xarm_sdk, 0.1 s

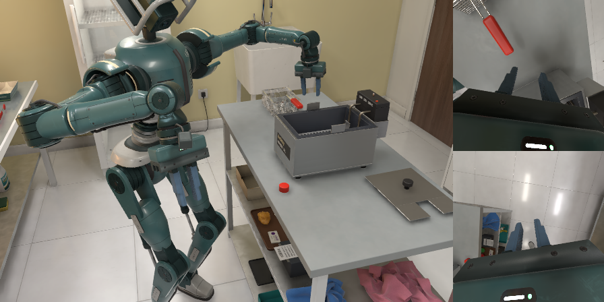R 491 -443 289, 29 -16 -94, -39 -92 3, 24. L 410 473 182, 8 8 -99, 99 7 9, 45. Base. Camera 920 -959 779, -47 73 -50, 85 52 -3
right.set_servo_cartesian([491.4, -442.6, 288.8, 177.9, -19.3, -22.1])
right.set_gripper_position(188)
left.set_servo_cartesian([410.0, 473.2, 182.4, 174.9, -4.0, 94.4])
left.set_gripper_position(346)
base.move(0.0, 0.0, 0.0)

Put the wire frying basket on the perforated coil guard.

right.set_servo_cartesian([491.4, -442.6, 288.9, 177.8, -19.3, -22.1])
left.set_servo_cartesian([365.5, 509.4, 169.4, 176.0, -2.0, 106.9])
base.move(-0.2, 0.1, 0.0)
